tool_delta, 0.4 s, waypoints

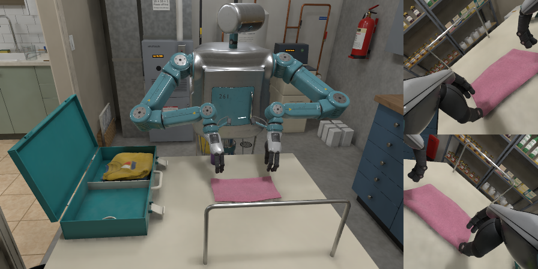R 75 599 915, 8 100 1, 11 0 -99, 36, tips 15 21 125, 21 73 125, 4 73 126. L 280 599 928, -9 100 -1, -5 0 100, 36, tips 15 -21 124, 21 -72 126, 4 -73 125. Base. Camera 1477, 1 45 89, 100 -1 0

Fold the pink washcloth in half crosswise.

R541498503504494449501t500500500i500501500m500500500 L491460499498498553501t500501500i500499500m500499500
